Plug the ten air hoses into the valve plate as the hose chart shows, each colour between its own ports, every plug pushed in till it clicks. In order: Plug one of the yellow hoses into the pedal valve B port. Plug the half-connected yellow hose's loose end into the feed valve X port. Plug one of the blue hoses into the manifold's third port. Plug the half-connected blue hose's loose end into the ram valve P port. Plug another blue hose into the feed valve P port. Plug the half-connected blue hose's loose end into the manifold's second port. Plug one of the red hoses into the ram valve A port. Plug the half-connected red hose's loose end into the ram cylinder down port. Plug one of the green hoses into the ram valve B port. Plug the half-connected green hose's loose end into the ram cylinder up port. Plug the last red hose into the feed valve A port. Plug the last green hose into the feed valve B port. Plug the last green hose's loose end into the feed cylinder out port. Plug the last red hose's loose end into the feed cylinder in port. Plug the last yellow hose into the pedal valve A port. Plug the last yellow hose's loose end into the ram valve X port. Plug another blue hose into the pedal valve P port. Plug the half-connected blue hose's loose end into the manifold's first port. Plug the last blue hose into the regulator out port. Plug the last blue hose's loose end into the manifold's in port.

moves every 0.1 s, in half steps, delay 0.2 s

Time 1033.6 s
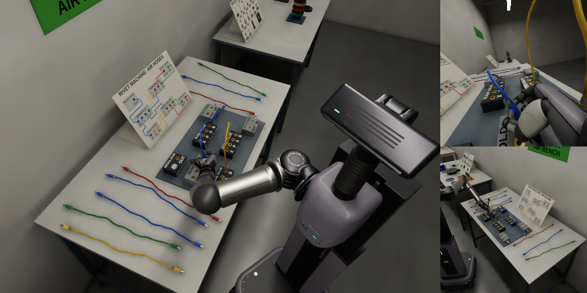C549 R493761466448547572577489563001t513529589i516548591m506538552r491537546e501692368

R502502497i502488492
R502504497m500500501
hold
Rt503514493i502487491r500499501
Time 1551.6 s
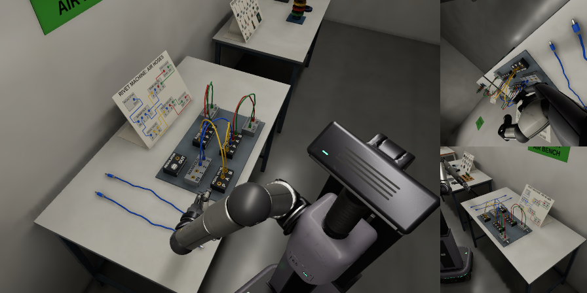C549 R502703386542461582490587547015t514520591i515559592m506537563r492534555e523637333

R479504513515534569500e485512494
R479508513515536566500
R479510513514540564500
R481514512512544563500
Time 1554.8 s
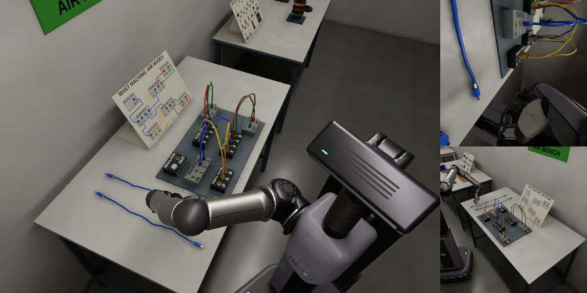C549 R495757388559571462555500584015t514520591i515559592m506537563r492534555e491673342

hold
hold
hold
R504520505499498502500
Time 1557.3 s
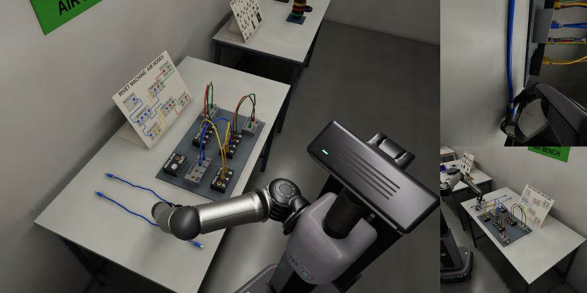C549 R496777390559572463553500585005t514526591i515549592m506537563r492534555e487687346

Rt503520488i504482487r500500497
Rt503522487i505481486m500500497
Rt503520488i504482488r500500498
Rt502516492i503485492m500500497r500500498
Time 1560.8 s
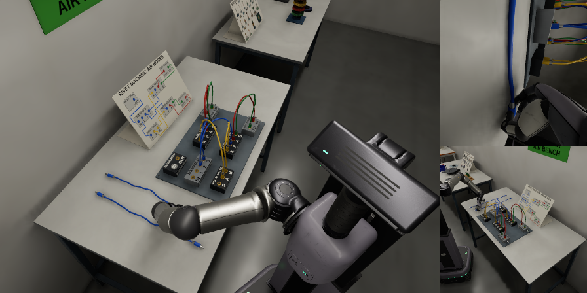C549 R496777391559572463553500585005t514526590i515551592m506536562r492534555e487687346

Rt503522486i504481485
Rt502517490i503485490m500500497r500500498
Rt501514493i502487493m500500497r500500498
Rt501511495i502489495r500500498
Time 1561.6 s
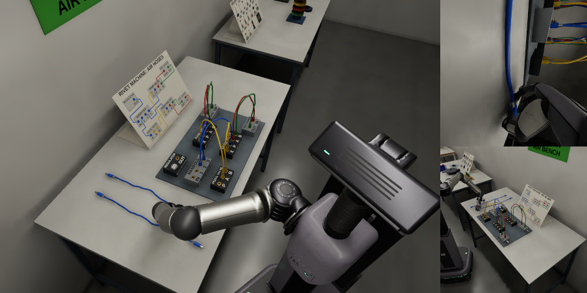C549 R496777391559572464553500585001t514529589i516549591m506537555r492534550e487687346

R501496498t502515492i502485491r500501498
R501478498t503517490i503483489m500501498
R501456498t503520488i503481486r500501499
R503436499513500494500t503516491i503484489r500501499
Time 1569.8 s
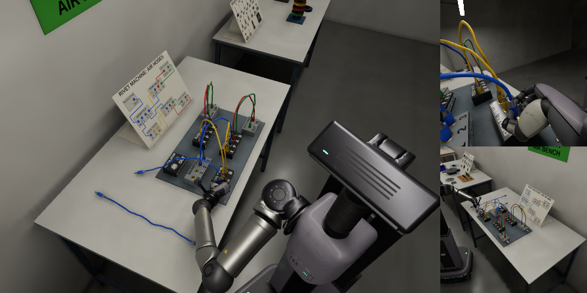C549 R511761434484547587597494521002t515529589i515549591m506538553r492536547e510719322

Rt504524484i506477480
hold
R501500498496502500500t503521487i505479483m500500499r500501499
R499504497482506499500t503520487
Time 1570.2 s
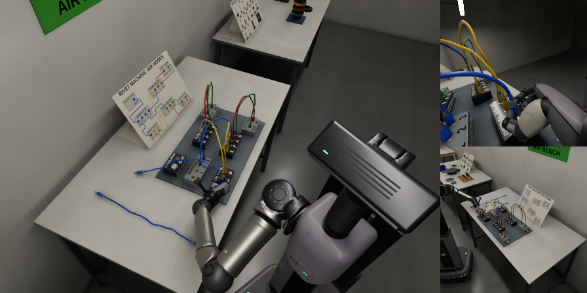C549 R511761434484547587597493521001t515530590i515549591m506538553r492536547e510719322

R499508497470510499500t503522485i506478481
R499512497462512498500t503523484i506477480m500500501
R498514496463508499500r500499501
R499512495474496501500
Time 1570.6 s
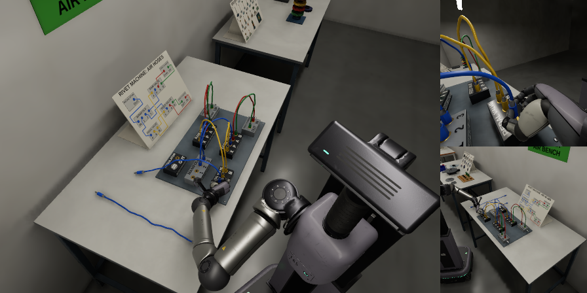C549 R512762434488556582598495518001t516530589i515549591m506538552r492537546e503712325

R499506495487486502500
R500506493495486501500
hold
hold
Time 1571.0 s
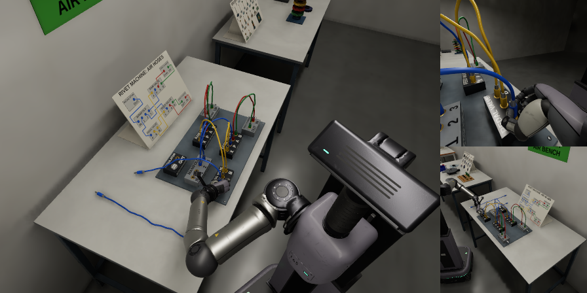C549 R512763434486566573598497521001t517530589i516549591m506538553r492536547e498705328

hold
hold
R499502497t501520487i505479483
R501498498t500509495i502490494
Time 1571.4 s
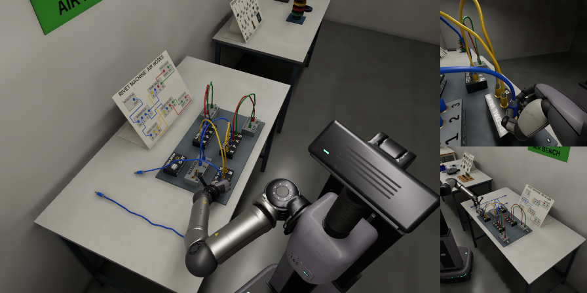C549 R512763434485567573597497523001t517530589i516549591m506538553r492536547e498705328

R499494495500510500500t500499500i500500501
R498490492500518500500t500498500i499502500
Rt500497500i499503500
R501494494500510500500
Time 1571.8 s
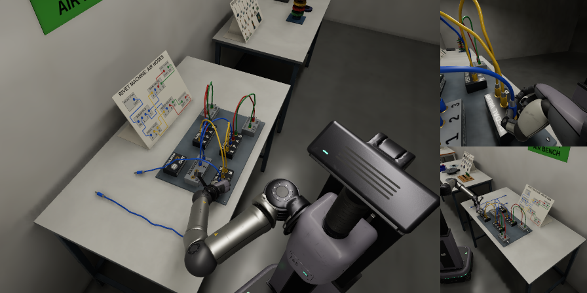C549 R511763433487567573598497519004t516528590i516551592m506538553r492536547e498705328

hold
hold
Rt499500500i500501500m500499504r500499504
Rm500498506r500498505
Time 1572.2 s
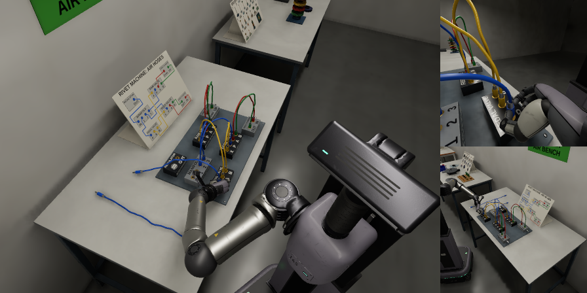C549 R511762433491567574599497515007t517526590i515552592m506538553r492536547e498705328

Rt498500501m500499506r500498506
Rm500500505r500499504
Rm500500504r500500503
Rr500500502
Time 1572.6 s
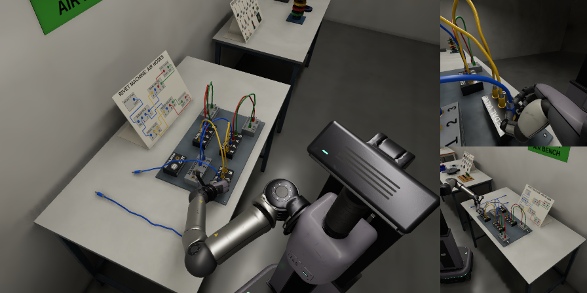C549 R511762433491567574599497515006t515526590i515553592m506537560r492534553e498705328

Rt500504500i500495500
hold
Rt500504500i500495500
Rt501504497i501495497
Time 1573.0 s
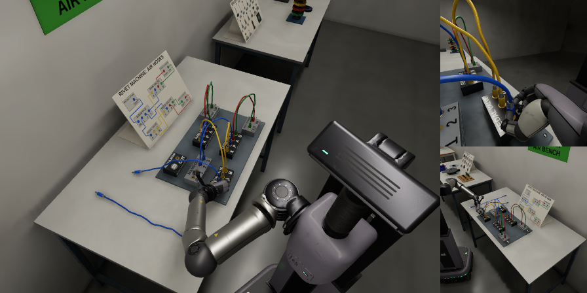C549 R511762433491567574599497515003t515528591i515551592m506537562r492534555e498705328

Rt502515491i503486490m500500498r500500498
Rt503523483i505479482m500500497
R501500498t504526481i506477480r500500497
R501506498t504527480i506476480m500500497
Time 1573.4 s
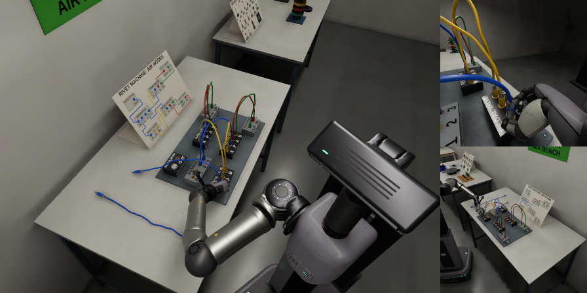C549 R511762433491567573599497515002t515528590i516550592m506537560r492534554e498705328

R501510498r500500498
Rm500500497r500500498
Rt503526479r500500498
hold
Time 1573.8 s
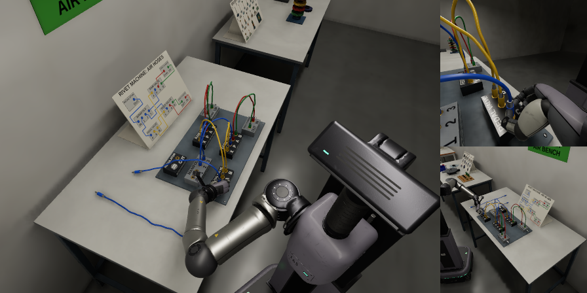C549 R512763432491567574599497515002t517529591i515550591m506537557r492534551e498705328

Rm500500498r500500498
hold
hold
Rt501526479m500501498r500501499
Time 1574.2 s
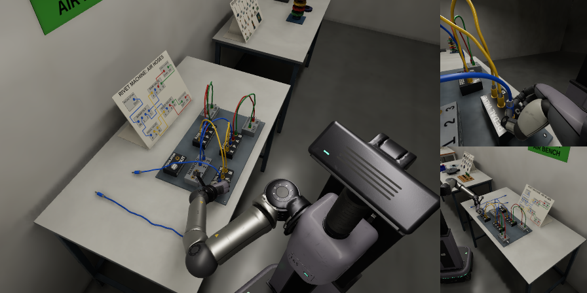C549 R512763432491567574599497515002t518529591i515550591m506537555r492534549e498705328

hold
hold
R497514501499484502500
R496522500499470502500r500501499
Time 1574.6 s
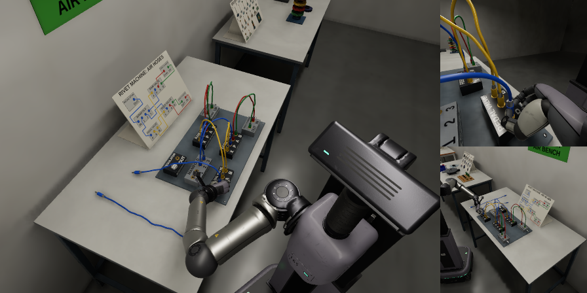C549 R512763432491567574599497515002t517529591i515550591m506538553r492535548e498705328

R497524498500456500500
R498520499500452500500
R498516503500450500500
R497510501500456500500
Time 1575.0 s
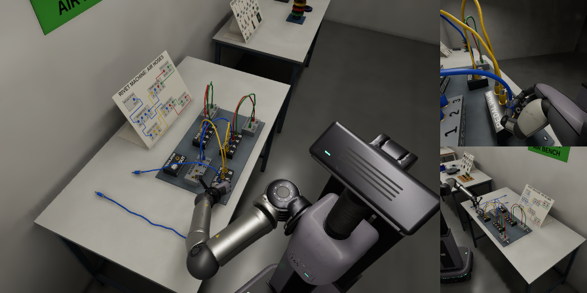C549 R512765432476567571594497534002t518529591i515550591m506538553r492536547e499704327

R496510500500482500500
R493510500500510500500
R492512498498534499500
R492512498500542500500
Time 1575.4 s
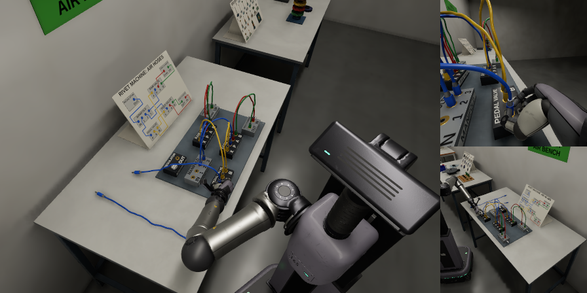C549 R512765432467567567588497547002t518529591i515550591m506538553r492536547e496699329

R492512498498532499500
R494512499499518502500
hold
hold
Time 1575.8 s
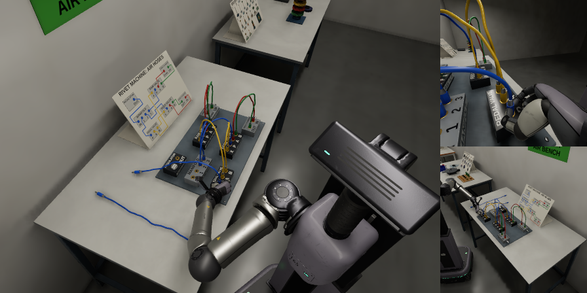C549 R511765432480567572596497529002t518530590i515551591m506538553r492536547e500707326

hold
R494518499498516499500
R494522499498526499500
R494522499498514499500
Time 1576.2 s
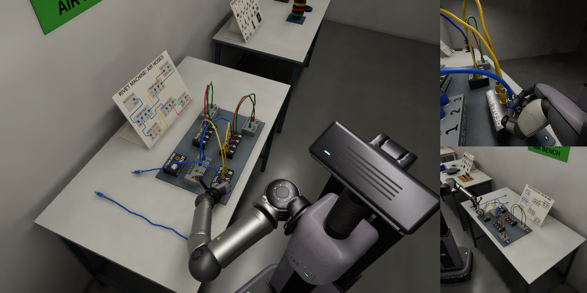C549 R511765432481566572596497527002t517530590i515551592m506538553r492536547e500707326

R496522500497488501500
R497520501499464502500t501524482i506473479r500501500
R499518502499454502500
R498518503500452500500
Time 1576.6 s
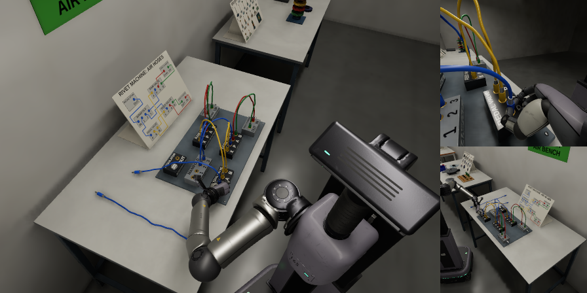C549 R511766432479567571595497531001t519531590i515552592m506538553r492535545e500707326

R500518504500456500500
R498518503500480500500
R495518501500508500500
R493518500498518499500
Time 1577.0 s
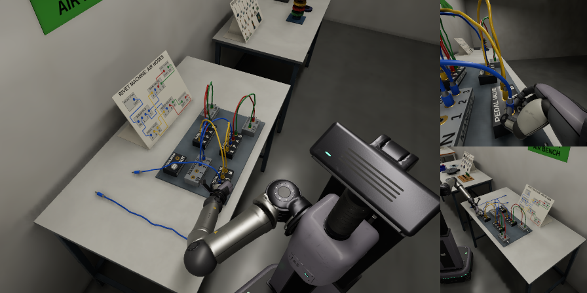C549 R511766432465566566587497549001t520530590i515551591m506538553r492536547e496699330

hold
hold
R495518501499502502500
hold
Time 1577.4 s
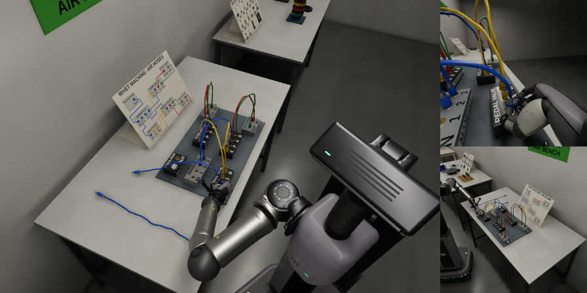C549 R511766432471567568591496542001t520530590i515551591m506538553r491537548e499705326

hold
hold
hold
hold
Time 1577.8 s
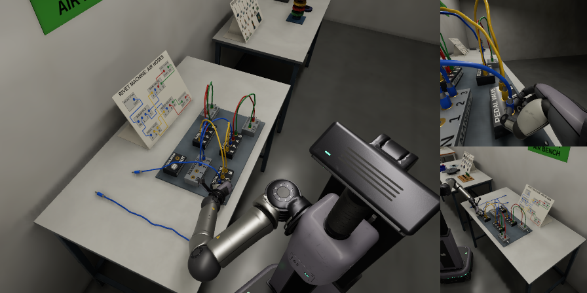C549 R511766432471567569591497542001t520530590i515551591m506538553r491537548e500705326

hold
R498508499t499514492i503485492
R501500498500500500500t500499500i500499500
R501498498t500498500i500501500
R502496497t500497500i500503500
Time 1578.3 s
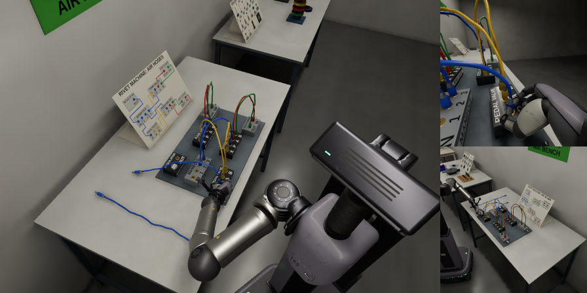C549 R511766432471567568591497542001t520530590i515551591m506538553r491537548e499704326

R507492483t500496500i500504500
R519490467t498491501i499508500m500499502r500500502
R541490450t496492502i499506500m500500505r500499504
R560492440t495495500i499503500m500500505r500499504
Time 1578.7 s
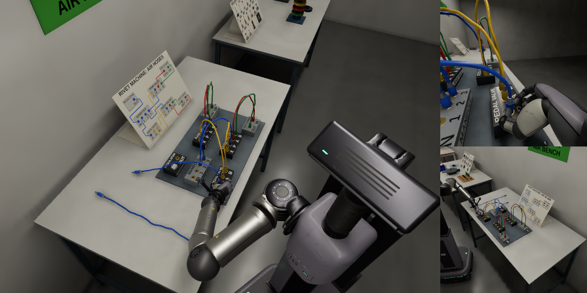C549 R512765431471567568591496542007t520526590i515555591m506538553r492537547e501703323

R566494441m500500505r500499504
R561496450t498500499m500500504r500499504
R541496469t499500500m500499504r500499503
Rt499500500r500499502
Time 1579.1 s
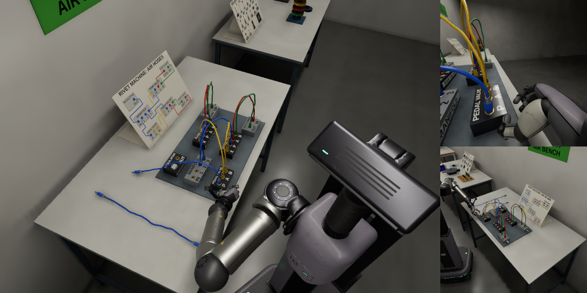C549 R521764421470567568591497542016t515520590i514559591m506537559r492535552e507700316

hold
hold
R501500498
hold
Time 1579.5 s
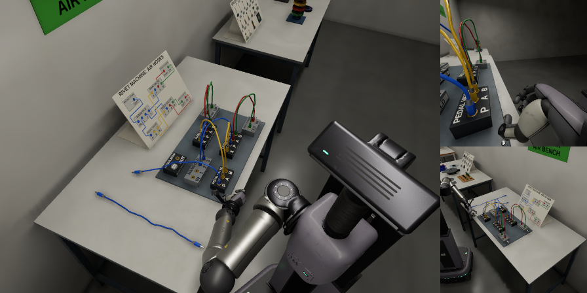C549 R524764419471567568591497542015t514520590i514559591m506536562r492534555e509699315

hold
hold
R501480498502504497500
R503456495505510491500e532500477
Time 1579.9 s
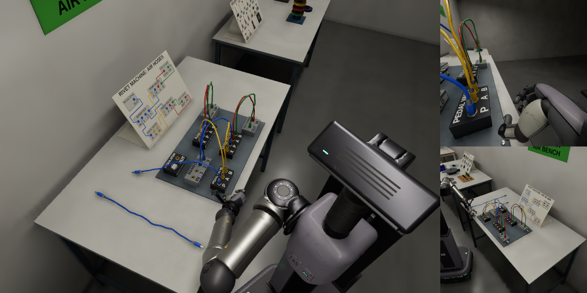C549 R524764419471567569591497542015t514520590i514559591m506536562r492534555e509699314

R505424491506518485500e535480467
R506402490511522481500e526464478
R503388490511528477500e515450483
R502378492514530476500e504440493
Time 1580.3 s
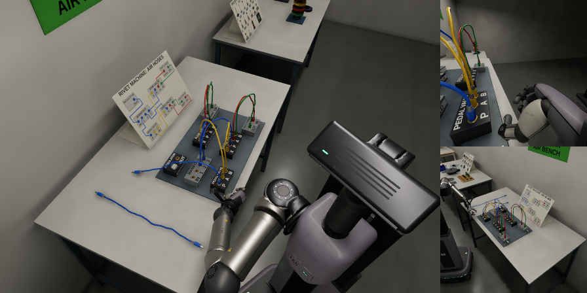C549 R525756418479567571593491536015t514520590i514559591m506536562r492534555e514696310

R502374492514530476500
R506370490514530476500e501432503
R509370489515530474500e499434506
R509372489515530474500e497442510
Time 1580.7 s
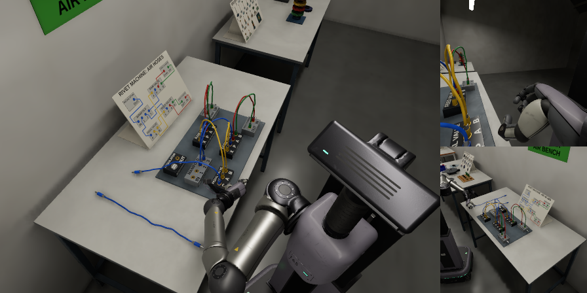C549 R526736417500563578595476520015t514520590i514559591m506536562r492534555e515687309

R507376492515530474500
R505384491514528476500
R505398491510524478500
R504416493510520483500
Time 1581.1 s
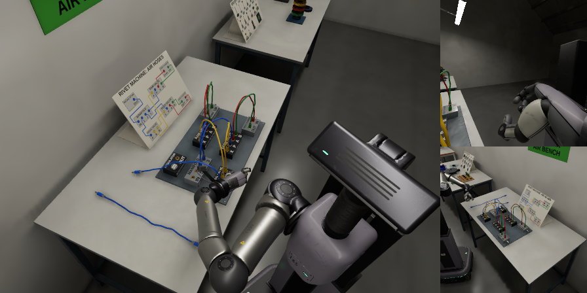C549 R528715415522556580592462501015t514520590i514559591m506536562r492534555e514678311

R503446495
R504472498
hold
hold
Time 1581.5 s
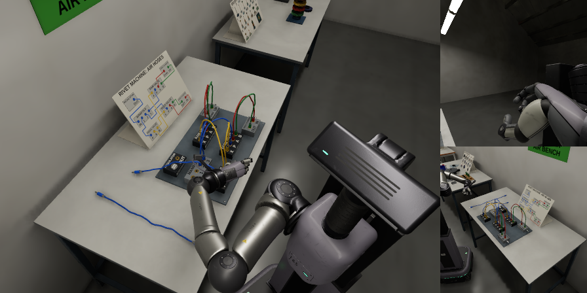C549 R528702414535549580588454490015t514520590i514559591m506536562r492534555e514677311

hold
Re497494505
Re498468511
R500500500500502500500e495440520
Re496418530
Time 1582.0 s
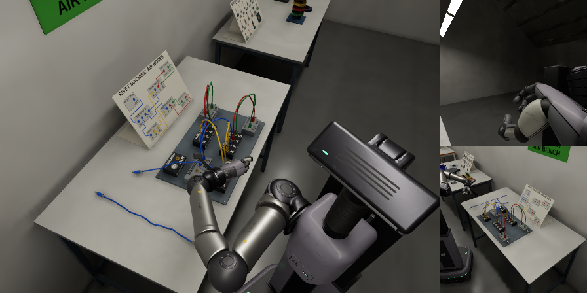C549 R529701414535549580588453489015t514520590i514559591m506536562r492534555e514676311

Re498410538
R503498499e504406544
Re507412548
Re505434540
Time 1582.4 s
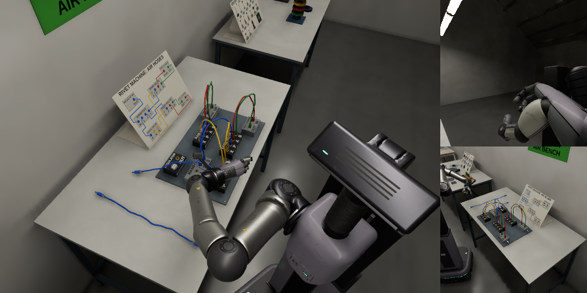C549 R528702414536549579588453489015t514520590i514559591m506536562r492534555e513662317

hold
hold
hold
hold
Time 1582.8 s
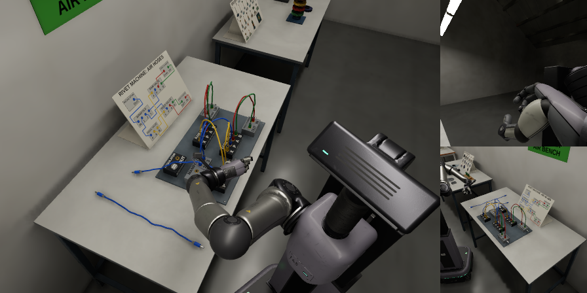C549 R529701414536549579588453489015t514520590i514559591m506536562r492534555e514654322

hold
hold
B500495493
B501484479
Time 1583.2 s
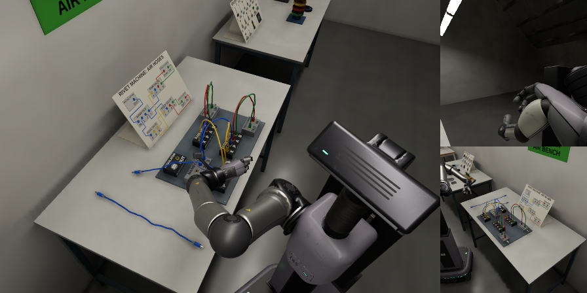C549 R529701414536549579588453489015t514520590i514559591m506536562r492534555e514654322

B501471461
R495504509 B500460446
R494504510498500499500 B500452435
B500449431
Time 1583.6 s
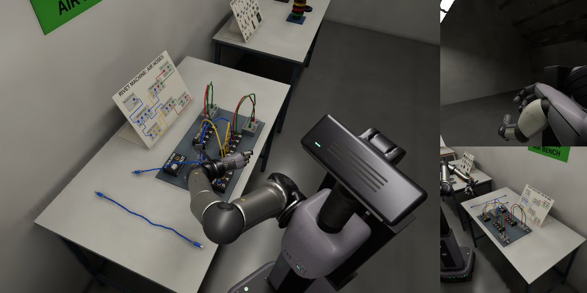C549 R530701431545549575586453478015t514520590i514559591m506536562r492534555e506654338

B500450432
B500456439
B500465451
B500477467
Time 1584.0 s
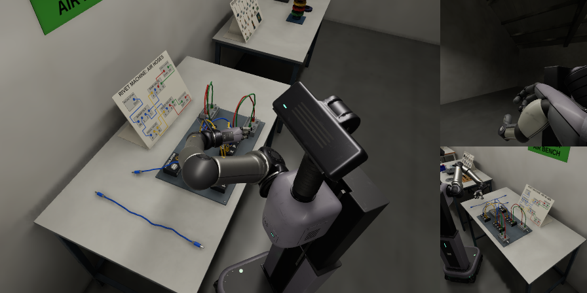C549 R534702456557549566581453464015t514520590i514559591m506536562r492534555e494654372

B500489485
hold
hold
hold
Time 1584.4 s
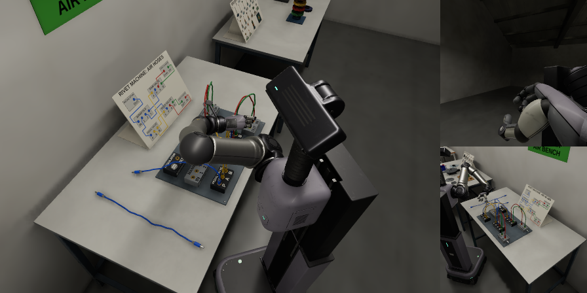C549 R538701463561549562579453459015t514520590i514559591m506536562r492534555e493653382

hold
hold
hold
hold
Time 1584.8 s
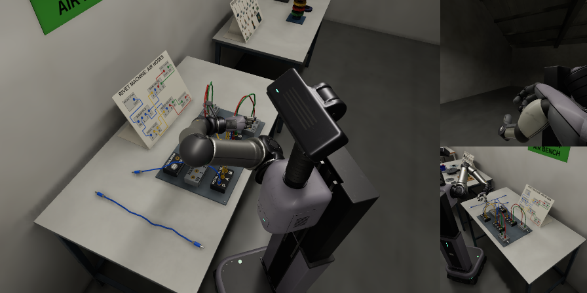C549 R537702464561549562579453460015t514520590i514559591m506536562r492534555e492654382

R491490499488498505500
R477484503473496507500
R462482506456492512500
R450484506445486514500
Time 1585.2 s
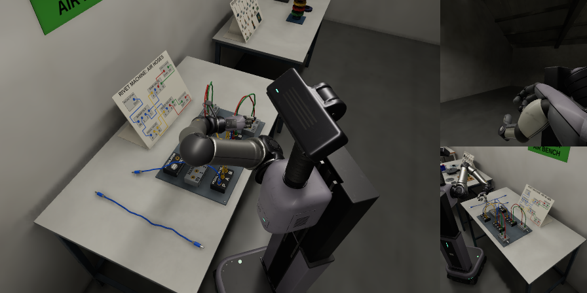C549 R535700464559556558580452465015t514520590i514559591m506536562r492534555e494651382

R441488505437482517500e554426534
R435490504434478517500e556428542
R433492503433476516500
R432492502434472517500
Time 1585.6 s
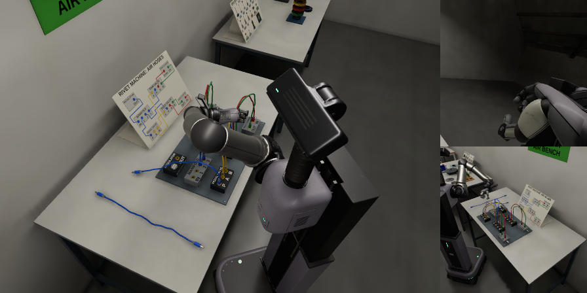C549 R525699464548578540587451491015t514520590i514559591m506536562r492534555e502639387

R431490499437468517500
R429490498437466517500
R429488495440464516500
R428486493440462516500e530476536
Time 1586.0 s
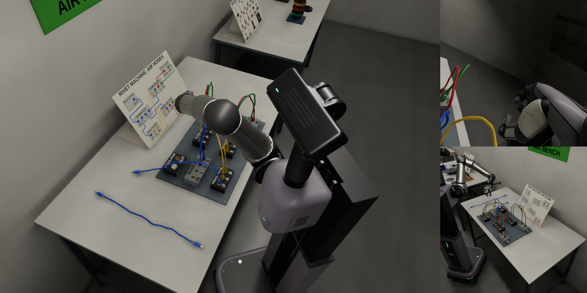C549 R513699464535592515590462523015t514520590i514559591m506536562r492534555e511631395

R429482491443458515500e517488522
R428480488445456514500e512492516
R428478488447454515500e505496512
R430478489448452514500e497500510
